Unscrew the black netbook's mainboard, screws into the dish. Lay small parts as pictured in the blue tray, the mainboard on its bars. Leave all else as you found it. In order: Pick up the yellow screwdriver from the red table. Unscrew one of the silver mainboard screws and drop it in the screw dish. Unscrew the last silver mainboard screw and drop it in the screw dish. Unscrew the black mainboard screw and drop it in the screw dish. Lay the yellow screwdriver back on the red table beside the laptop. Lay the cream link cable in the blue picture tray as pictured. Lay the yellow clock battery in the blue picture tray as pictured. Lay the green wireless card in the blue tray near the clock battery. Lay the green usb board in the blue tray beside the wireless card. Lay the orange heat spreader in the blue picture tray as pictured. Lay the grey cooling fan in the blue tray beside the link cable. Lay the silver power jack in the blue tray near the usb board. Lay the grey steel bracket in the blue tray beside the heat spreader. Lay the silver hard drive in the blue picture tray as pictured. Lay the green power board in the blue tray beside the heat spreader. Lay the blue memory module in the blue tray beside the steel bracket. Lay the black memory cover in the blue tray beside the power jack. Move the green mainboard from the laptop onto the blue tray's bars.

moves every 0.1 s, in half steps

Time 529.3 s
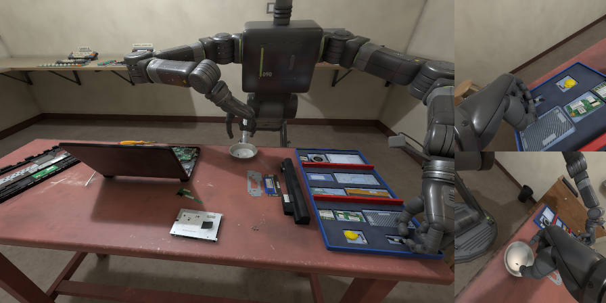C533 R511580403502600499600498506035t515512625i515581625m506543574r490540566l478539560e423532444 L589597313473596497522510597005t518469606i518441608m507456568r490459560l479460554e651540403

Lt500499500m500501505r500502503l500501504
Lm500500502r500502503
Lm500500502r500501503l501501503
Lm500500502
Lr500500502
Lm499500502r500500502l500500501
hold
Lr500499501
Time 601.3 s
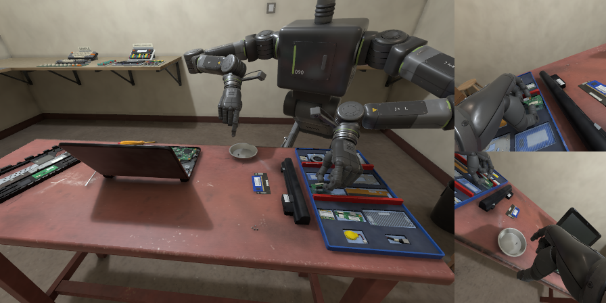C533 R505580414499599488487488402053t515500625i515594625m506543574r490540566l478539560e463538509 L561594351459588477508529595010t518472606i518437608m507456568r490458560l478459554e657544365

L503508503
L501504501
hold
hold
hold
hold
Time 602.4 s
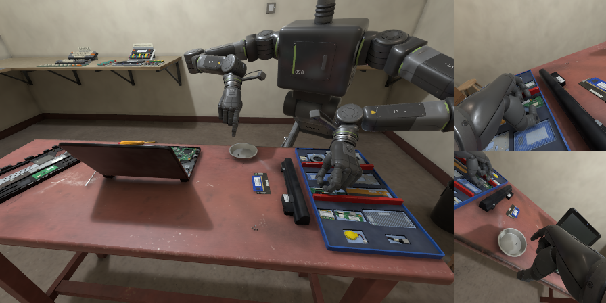C533 R505580414499599488487488402053t515500625i515594625m506543574r490540566l478539560e463538509 L561596352459588476508529595012t518473607i518436608m507456568r490458560l478459554e657545365

Lt499503500i499494500m500500503r500500502l500500502
Lm500500505r500501504l500502503
Lm500500505r500501504l500501504
Lm500500504r500502503l501501503
Lr500500502
Lr500500502
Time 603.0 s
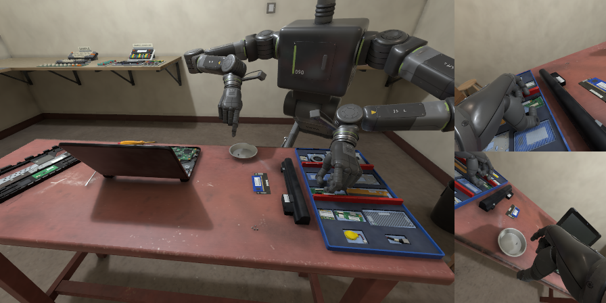C533 R505580414499599488487488402053t515500625i515594625m506543574r490540566l478539560e463538509 L561596352459588476508529595017t517475606i517431608m506456574r490460565l479461559e657545365

Li500501500l500500501
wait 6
Rt500499500
Rt500496500i500503500
Rt500492499i500508499
Rt500490499i500510499
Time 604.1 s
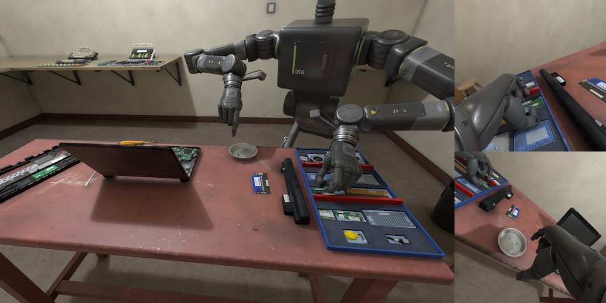C533 R505580414499599488487488402058t515497625i515597625m506543574r490540566l478539560e463538509 L561596352459588476508529595017t517475606i517431608m507456574r490459566l479461560e657545365

Rt500491498i500508498
hold
hold
Ri500501500
hold
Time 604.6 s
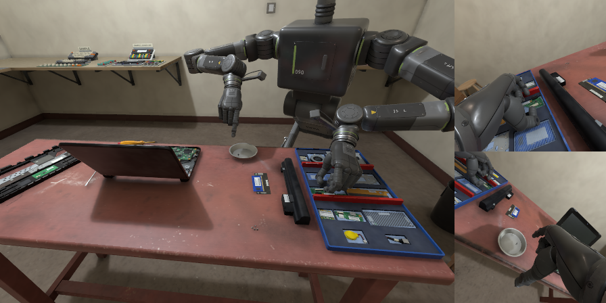C533 R505580414499599488487488402071t515488623i515606623m506543574r490540566l478539560e463538509 L561596352459588476508529595017t517475606i517431608m507456574r490459566l479461560e657545365

hold
hold
hold
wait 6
R505470487500514497500t500510502i500492502 L507474504500508500500
R510442466502532493500t500515502i500486502 L517452512500518500500
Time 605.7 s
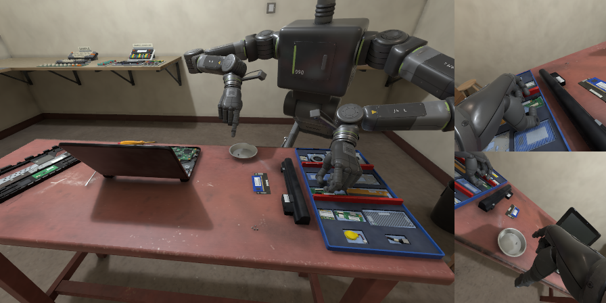C533 R505579413499599488484488402069t515489623i515604624m506543574r490540566l478539560e463538508 L561595352459588477510529595017t517475606i517431608m507456574r490459566l479461560e658544365

R519434436502550490500t500516499i500484498 L543436525500536500500
R526450410502564487500t500513493i500488494e524492344 L569438542500550500500
R533470395499572487500t500512486i500490487 L575446548500546503500
R533490392498572489500t501511485i501489485 L559462543501532501500
R529522396496572487500t501509488i501490488 L533480527500516500500
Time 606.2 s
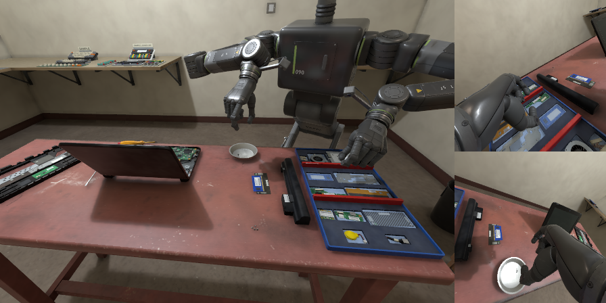C533 R512568391504599487435493425034t516513612i516581614m506543574r490540566l478539560e471537471 L575581361453588492539529587017t517475606i517431608m507456574r490459566l479461560e685531376

R526546402495572489500i500497494 L511490512500506500500
R524568412493572490500t500504498i500497499e587540397
R522576419490572490500t500504499i500499499m500500499r500500499e592542411
R521584426489572491500t500501500i500498500m500501500r501500500e597546425
R522586433488568493500t500501499i500498499r500500499e603546437
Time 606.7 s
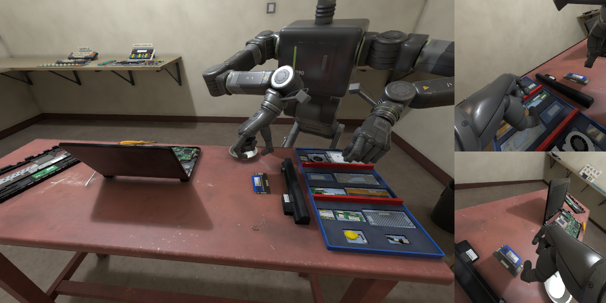C533 R518584368504598479402499479024t516520606i516575607m506543574r490540566l478539560e493547446 L577580362453588493542529586017t517475606i517431608m507456574r490459566l479461560e687530378

R516580455490552495500t500499500i500500501m500500501r500500501e583540457
R506566478493532498500e552524476
R500538494496514501500i500501500e522510491
R499514501e507502496
hold
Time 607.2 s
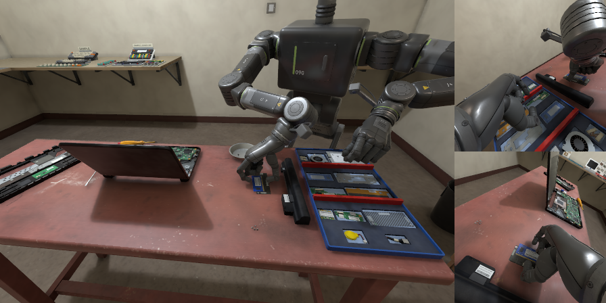C533 R520598361499596474400500505025t516519606i516575607m506544575r490540567l478539560e505552440 L577580362453588493542529586017t517475606i517431608m507456574r490459566l479461560e687530378

hold
hold
R500500506500498497500
R501502507500496497500
R500504506
R498506504500498500500
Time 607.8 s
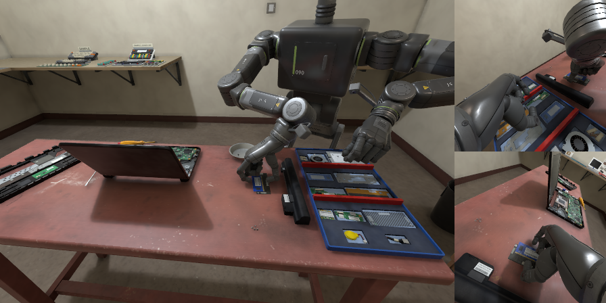C533 R520599362500597474400501503025t516519606i516575607m506544575r490540567l478539560e504553441 L577580362453588493542529586017t517475606i517431608m507456574r490459566l479461560e687530378

R498508504
R500506503
hold
hold
hold
Rt501504500i501495500
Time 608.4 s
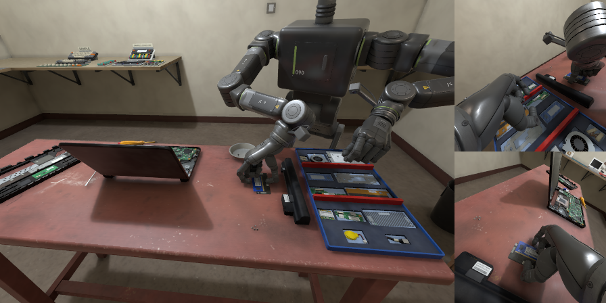C533 R520600362500597474400501503025t516519606i516575607m506544575r490540567l478539560e504553441 L577580362453588493542529586017t517475606i517431608m507456574r490459566l479461560e687530378

hold
hold
Ri500495500
hold
Rt500502500i500496500
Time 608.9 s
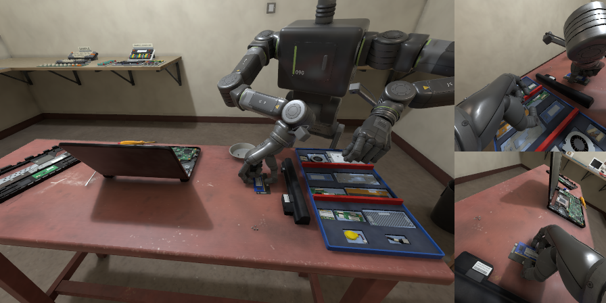C533 R520600362500597474400501503017t517523606i517567607m506543575r490540567l478539560e504553441 L577580362453588493542529586017t517475606i517431608m507456574r490459566l479461560e687530378

Rt500503500i501495500
Rt500504500
Rt500499500i500500501
R499500501t500502499i500498499m500500499r500500499l500500499
Rt500503499i500497498m500500497r500500497l501500497
hold
R500502503t500504499i501495498m500500497r500500497
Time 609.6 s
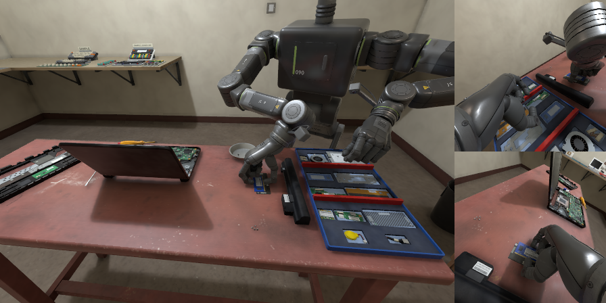C533 R520600362500597474400501503014t517526607i517566608m506543572r490540564l479539557e504553441 L577580362453588493542529586017t517475606i517431608m507456574r490459566l479461560e687530378

Rm500500497r500500497l501501497
R500500503m500500497r500500497
Rm500500497r500500497
Rm500500497r500500497l500500498
hold
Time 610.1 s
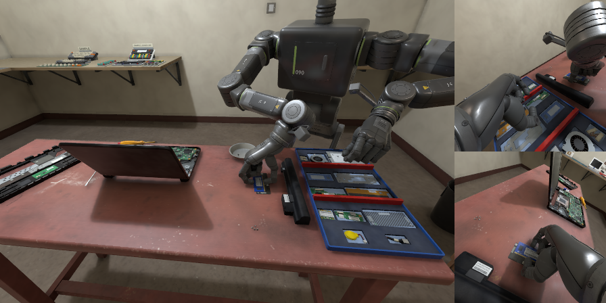C533 R520600362501597474400501503014t518526607i518566608m506544567r490540560l479540554e504554441 L577580362453588493542529586017t517475606i517431608m507456574r490459566l479461560e687530378

Rm500500497r500501498l500501498
hold
hold
R499492501m500501499r499501499l500501500 Lt499505500i499494500
R500484503 Lt498508500i499491499
R501472510500498500500
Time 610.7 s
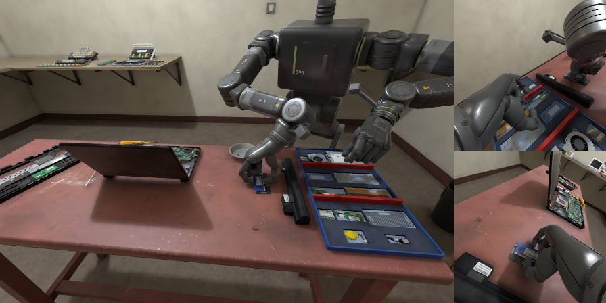C533 R520598362501597474400501503014t518526607i518566608m506544564r490542558l478541552e504553441 L577580362453588493542529586025t516481607i516425608m507456574r490459566l479461560e687530378

R503464524500496500500 L496492501500502500500t499504500
R505460558500490500500e458492526 L477472499502516496500i500499500
R511462591500486500500e434476537 L449454498503530492500
R512468615500484500500e421450544 L411462498506548489500e436482453
R509474626500484500500e419428545 L381484499508560485500e399480433
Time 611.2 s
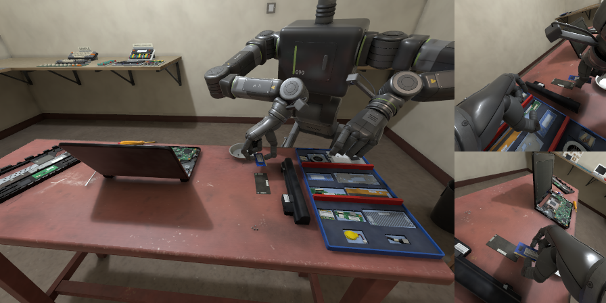C533 R523590381503596474400501492014t518526607i518566608m506545564r490542558l478541552e491548448 L564574362459591507564523574029t516483607i516423607m507456574r490459566l479461560e681528373

R493474627501484499500e420414553 L367498496506564483500e372474428
R476474624503484500500e424426565 L367506498503564483500e358470439
R453470610503484500500e428448587 L373516499501562483500
R436468598503484500500e429464608 L378528499498560483500
R428472575501488499500e438472610 L394556501498560483500
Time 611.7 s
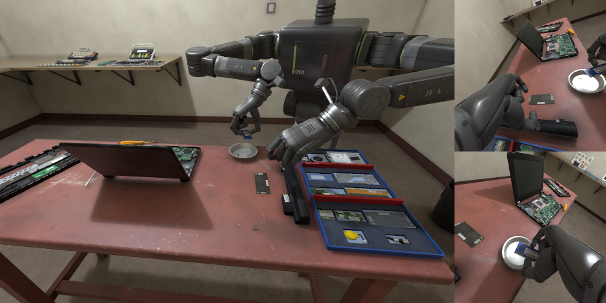C533 R513583409506597475402501479014t518526607i518566608m506545564r490542558l478541552e472532467 L532579362483595526595509529029t516483607i516423607m506456574r490459566l479461560e645521359

R433476554501492499500e454474598 L412586503495564483500
R457484530 L445596505496554487500
L474586505496538493500
R500496503 L496556501497520497500
L503522500
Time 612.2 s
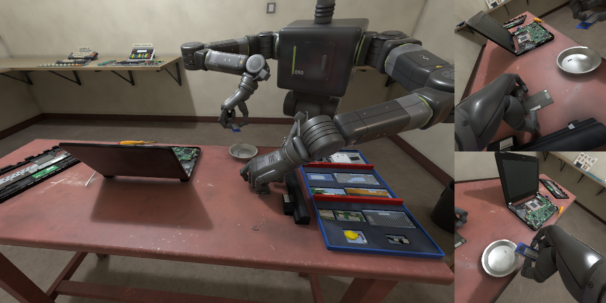C533 R505580414508597475403502476014t518526607i518566608m506545564r490542558l478541552e466529481 L523598362501596526600501494029t516483607i516423607m506456574r490459566l479461560e621536360

hold
hold
L501498501
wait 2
L505500506500498500500
L508504512
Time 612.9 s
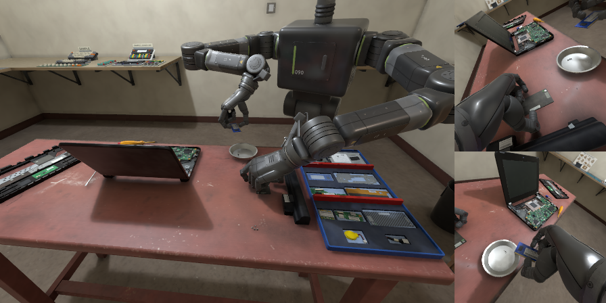C533 R505581414507597475403502476014t518526607i518566608m506545564r490542558l478541552e466528481 L523598363501597526600501495029t516483607i516423607m506456574r490459566l479461560e621536360

L507506510499498499500
L503508506
L501508501
L501508501
hold
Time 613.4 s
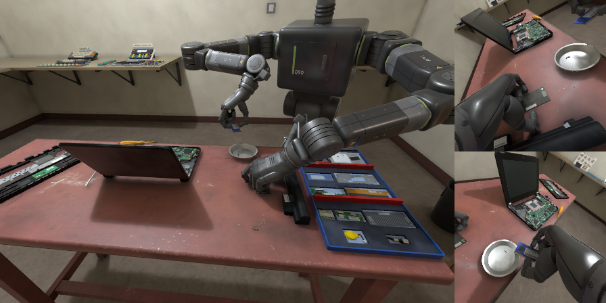C533 R505580414507597475403502476014t518526607i518566608m506545564r490542558l478541552e466528481 L524600364501597526600500496029t516483607i516423607m506456574r490459566l479461560e622537360

hold
hold
Lt500501500
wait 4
L500502503500500497500
L500502503499502496500
hold
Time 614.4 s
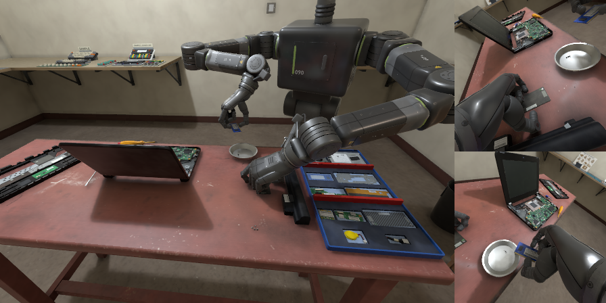C533 R505581414507597475403502476014t518526607i518566608m506545564r490542558l478541552e466529481 L523600363503597525600498495029t516484607i516423607m506456574r490459566l479461560e621536360

hold
hold
Lt500495500i500505501
hold
hold
Lt501497500i501505500
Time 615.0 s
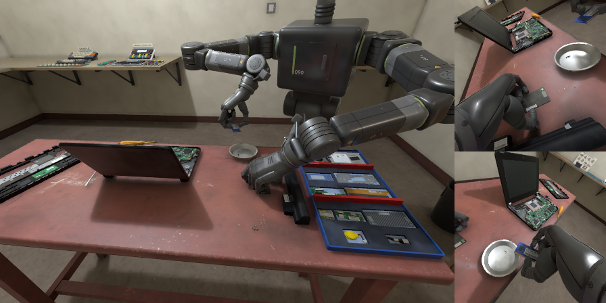C533 R505581414507597475403502476014t518526607i518566608m506545564r490542558l478541552e466529481 L523600364503597525600498495022t516479607i517428608m507456574r490459566l479461560e620536360

L504500502t501498500i501505500
Li501505500
Lt500501499i500501499
Lt499498499i500503499m500500498r500500498l500500498
Lm500500497r500500497
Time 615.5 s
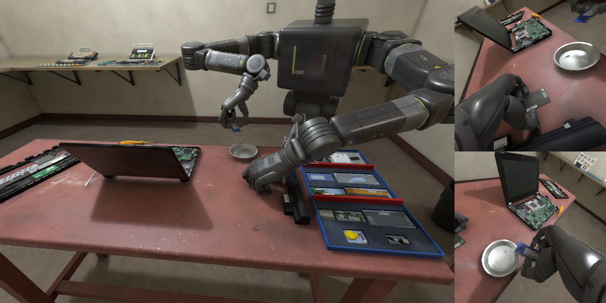C533 R505580414507597475403502476014t518526607i518566608m506545564r490542558l478541552e466528481 L523601364503597525600498495021t517479607i517430607m507456573r490459565l479461559e621536360

Lt500496499i501504499l501500497
Lm500500497r500500497
Lm500500497r500500497l501499498
Li500505499m500500497l500500498
Lm500500497r499500497l500500498
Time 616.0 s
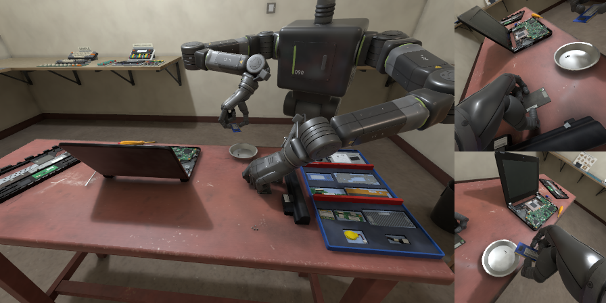C533 R505580414507597475403502476014t518526607i518566608m506545564r490542558l478541552e466528481 L524601364503597525600498495021t517479607i517430608m507456568r491459561l479460555e621536360

L501492501m500500497l500500498
L501482501501498499500
L506470497501492499500m500499498r500499498l500499498
R504494499500496500500 L514462495500484500500t499498499i501504498
R520474487499486499500 L540452482500466497500t499499499m500500501r500499500l500499500
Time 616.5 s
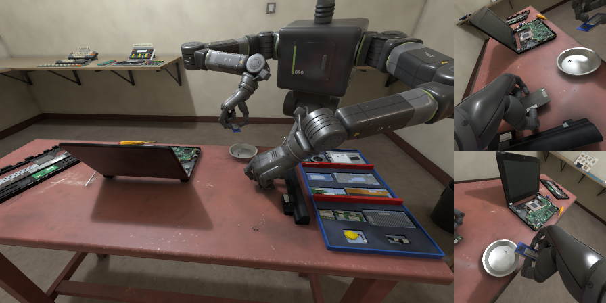C533 R506580414508597476403502475014t518526607i518566608m506545564r490542558l478541552e466528481 L525595363502597526600497503021t517479607i517429608m507455565r490459558l478459553e623533360

R541458470500474497500t499503497i501495499r500501499 L568442467500450494500r500499502
R571472447502458496500 L591440453500438494500i500504499m500501502r500500502l501500502e601430496
R591500428504448493500 L602446448503434494500e606438505
R603518420504442493500 L608454446504432496500e606452513
R605522419504440493500 L611464443504432493500t500498499
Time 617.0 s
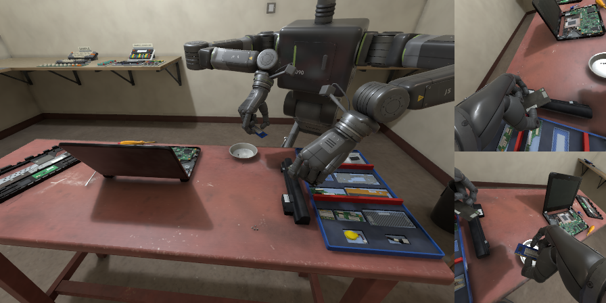C533 R526578398521597485422507438014t517527606i518567609m506545564r490542557l478541552e471527469 L549582350492596525583493555021t517479607i517430608m507456567r490459560l479459554e648518360

R603522420504442493500e543512429 L611478446504432493500t500497499i501505498m500500499r500500499l500500499
R605524419504442493500e549510427 L612492444506430495500
R605524419504442493500e555512427 L612508444504430496500m500499498r500499498l500500498
R605524419506440495500e563516427 L612520444504432496500
R605524419506440495500e573516429 L608530446506434497500l500499499
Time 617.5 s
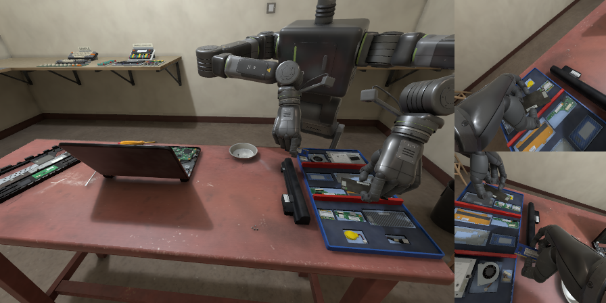C533 R553584377529596504463515408014t517527606i518567609m506545564r490542557l478541552e484529450 L578583335480596521537487592021t517479607i517430608m507455565r490458558l478459553e670518367

R599530424504444496500e580520430 L602538451506436497500t499498499
R573542443503458497500e565526450 L572548466506450497500t499497498
R542550466501472499500 L540550482503468497500t499498499
R516536488501486499500 L514532495
L503510500499496499500i500504499l501501501
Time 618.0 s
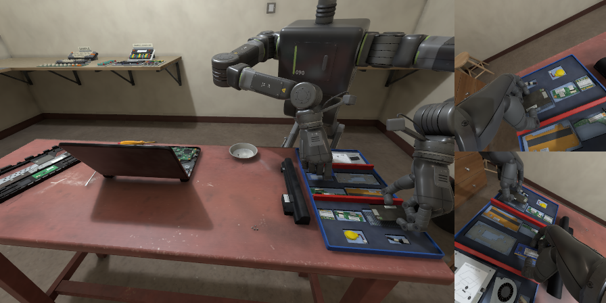C533 R567594367528595516490519402014t517527606i518567609m506545564r490542557l478541552e498535439 L591594328475595517506484598021t517479607i517430608m507455565r490458558l478459552e676521370

R500498503t499502499i500494497 Lt499499499m500501501r500501501
Lm500501502r500501502l501501502
Lt500499499
hold
hold
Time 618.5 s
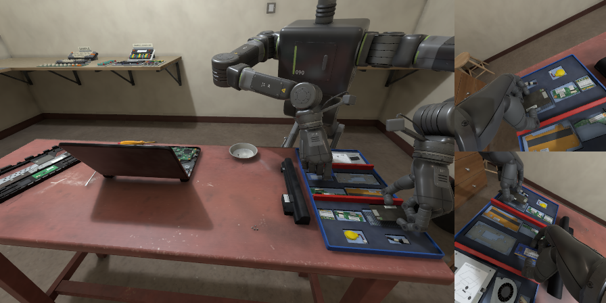C533 R567593367528595515490519402014t517526606i517567609m506545564r490542557l478541552e498535439 L591594328476595517506484598021t517479607i517430608m507456567r490459560l479460554e676521370

R500498503 L498496504
R500498503499502499500
R501502501496506487500
R501504501497508476500
R500508503498506480500
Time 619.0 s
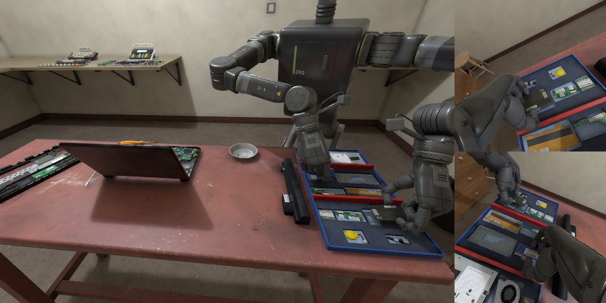C533 R568594367538592513488518402014t517526606i517567609m506545564r490542557l478541552e496538441 L591593328476595517506484598021t517479607i517430608m507456567r490459560l479460554e676521370

R500510503
R501510501
R500508503
hold
hold
R499498501
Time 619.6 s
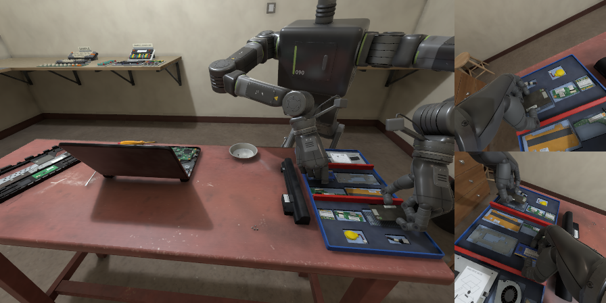C533 R568596367539591512488518402014t517526606i517567609m506545564r490542557l478541552e496541442 L591593328476595517506484599021t517479607i517430608m507456567r490459560l479460554e676521370

hold
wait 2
Rt500501500i501497499
Rt501500500i500499500
Rt500499500i500501500
Rt500498500i500502500
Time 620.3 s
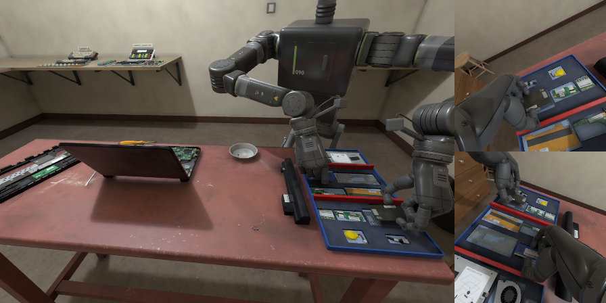C533 R568597367539591512488518402015t517526607i517567609m506545564r490542557l478541552e496541442 L591593328476595517506484598021t517479607i517430608m507456567r490459560l479460554e676521370

Rt499497500i499503500
Rt499497500i499504500m500499504r500500502l500498502
Ri500503499m500500506r500500504l500498503
Rt500499500i500502499m500500506r500499504l500499502
Rm500500506l500500502
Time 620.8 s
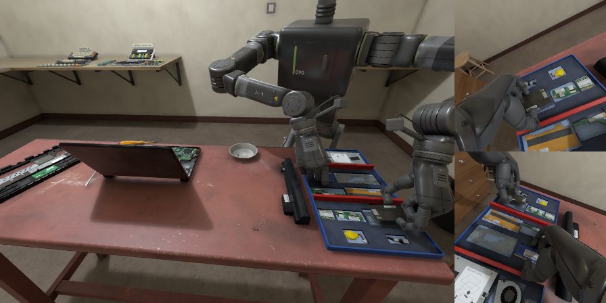C533 R568597367539591512488518402020t516523607i517571608m506544570r490542561l478540555e496541442 L591593328476595517506484598021t517479607i517430608m507456567r490459560l479460554e676521370

Rr500500502
Rr500500502l500500502
Rm500500501r500500502
Rm500500501r500500502l501500502
Rr500500502
Rl501500502
Rr500499501
Rr500499501
Rl500499501
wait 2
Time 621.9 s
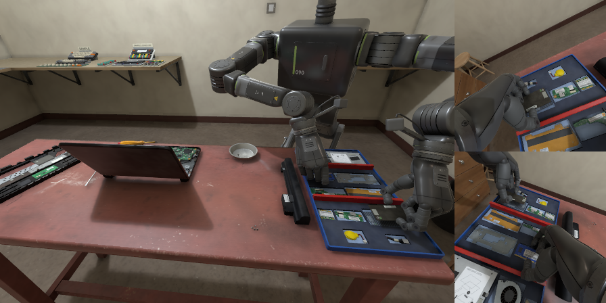C533 R568597367539591512488518402020t517522607i517572608m506544574r490541566l478539560e496541442 L591593328476595517506484598021t517479607i517430608m507456567r490459560l479460554e676521370

L500500503500502514500
L500504503499504525500
L503508503499502520500
L501508504500502508500
L497506503
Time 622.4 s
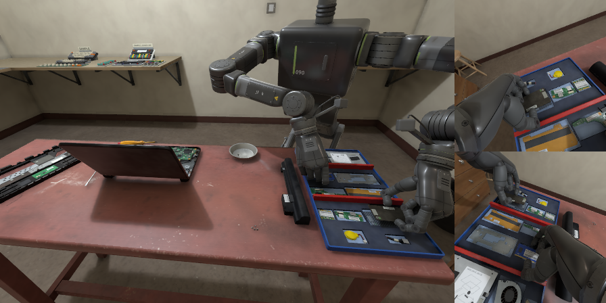C533 R568596367539591512488518402020t517522607i517572608m506544574r490541566l478539560e496541442 L590595328465592518510485598021t517479607i517430608m507456567r490459560l479460554e680523373

L499506501500500500500
hold
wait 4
L500498503
Li500503499m500500501
Lt500499500i500501500m500500501
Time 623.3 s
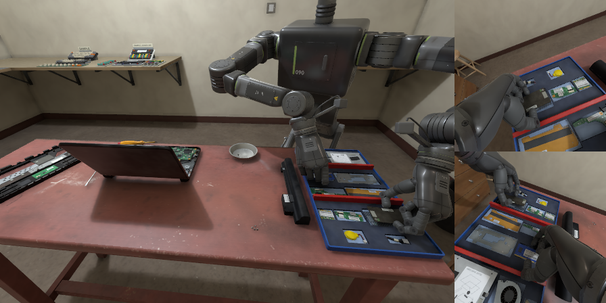C533 R568597367539591512488518402020t517522607i517572608m506544574r490541566l478539560e496541442 L590596328465592518510485598021t517479607i517430608m507456568r490459560l479460554e680524372

Lt500501500i500499500m500500499
Lt500502500i500498500m500500499
Lt500503500i500497500
Li499495500m500500503r500500502l500500502
Lm500500505l500501503
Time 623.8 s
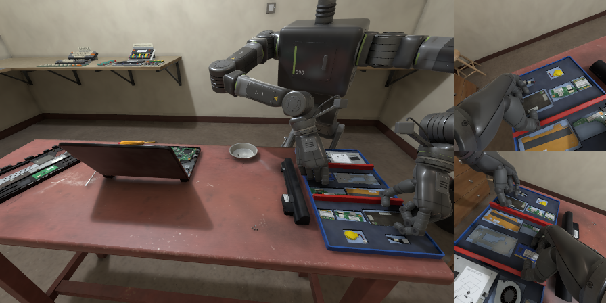C533 R568597367539591512488518402020t517522607i517572608m506544574r490541566l478539560e496541442 L590596328465592518510485598026t517482607i516426608m507456568r490459561l479460555e680524372

Li500498499m500500506l500501504
Lr500500502
Lm500500503
Lr500500502l500500501
Lr500500502
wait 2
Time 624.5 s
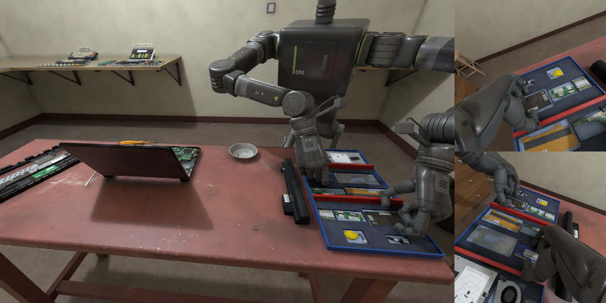C533 R568597367539591512488518402020t517522607i517572608m506544574r490541566l478539560e496541442 L590596328465592518510485598026t517482607i517425607m507456574r490459565l478461559e680524372

Lr500501501
hold
L498496504
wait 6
L500470503
L500444503
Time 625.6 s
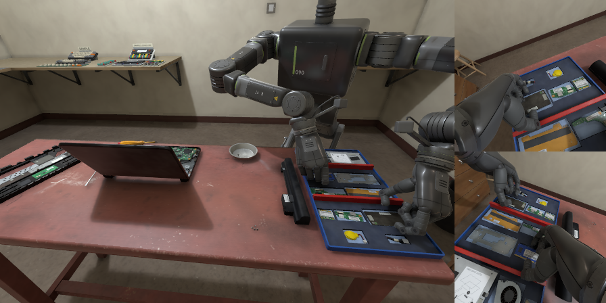C533 R568597367539591512488518402020t517522607i517572608m506544574r490541566l478539560e496541442 L590594328465592518510485598026t517482607i517425607m507456574r490460566l478461559e680523373

L500424503t500500499
L500424503
L500448503
hold
hold
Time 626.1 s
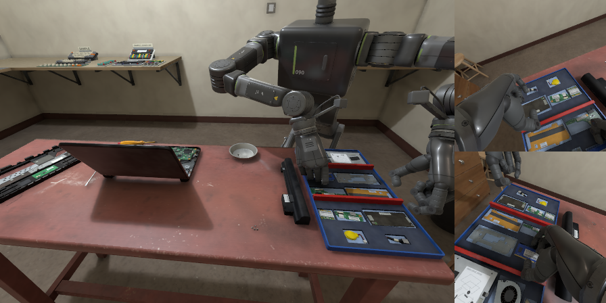C533 R568596367539591512488518402020t517522607i517572608m506544574r490541566l478539560e496541442 L590581329465592518510485598026t517482606i517425607m507456574r490460566l478461559e683521374

hold
hold
Lt503498502i499497502m500500501
Lt525485504i499481507m499501515r500501505l500500501
Lt545465497i501460507m497471545r498491535l500501514
Lt548446483i508444493m497419545r493449554l493479541
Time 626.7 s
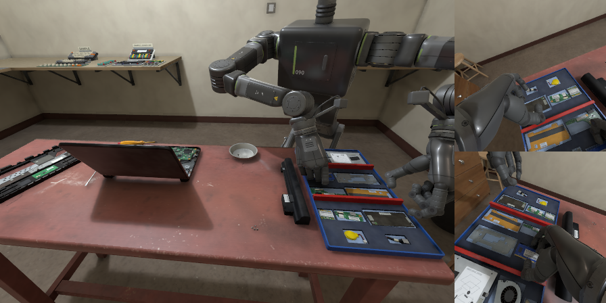C533 R568597367539591512488518402020t517522607i517572608m506544574r490541566l478539560e496541442 L590581329465592518510485598024t540470611i515406615m505456592r490461575l478462562e683521374

Lt527437469i507454486m499397516r492405533l483435538
Lt500444467i508475486m501420488r494404499l479421515
Lt487464478i505491492m501464481r498439477l485440491
Lt492487491i503501501m500492494r500479484l496477487
Lt494505506i495521517m499521513r500504503
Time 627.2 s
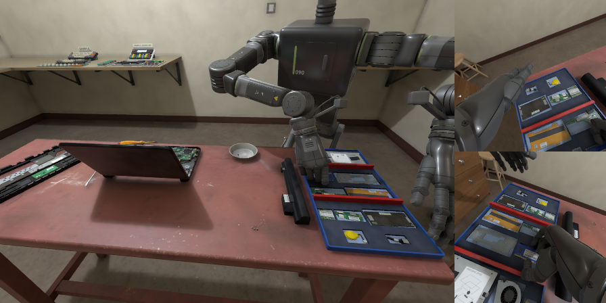C533 R568597367539591512488518402020t517522607i517572608m506544574r490541566l478539560e496541442 L590581329465592518510485598027t561398573i526361601m504352608r482357599l459384592e683521374

Lt493520513i491554528m499570515r502544521l502516509
Lt482534514i492580522m501598482r506589505l511558507
Lt471544504i498572507m503579455r507591467l517575479
Lt471539495i501543498m502537453r505560450l514558463
Lt479527495i501514497l509523461
